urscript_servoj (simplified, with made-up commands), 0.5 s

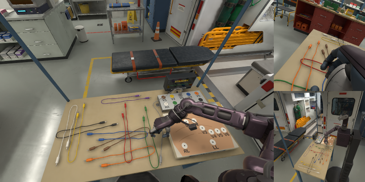R joints 42 65 -72 114 -65 56 127, 289 -133 968, -38 18 -91, 9 98 16, 21, tips 14 16 90, 14 62 91, 6 37 62, -8 34 55, -18 33 50. Torso joints 790. Base. Head -7 49. Camera 127 -12 1508, 65 -8 -76, -12 -99 0
servoj([0.7392, 1.1422, -1.2619, 1.9953, -1.1396, 0.9833, 2.2235])
rq_move(190)
set_thumb([0.014, 0.016, 0.090])
set_index([0.014, 0.062, 0.091])
set_middle([0.006, 0.037, 0.062])
set_ring([-0.008, 0.034, 0.055])
set_little([-0.018, 0.033, 0.050])
set_torso([0.790])
set_base([0.000, 0.000, 0.0000])
set_head([-0.1186, 0.8613])

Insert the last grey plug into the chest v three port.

servoj([0.4908, 1.1393, -1.0087, 2.0533, -1.2474, 1.1969, 2.4821])
set_thumb([0.013, 0.016, 0.090])
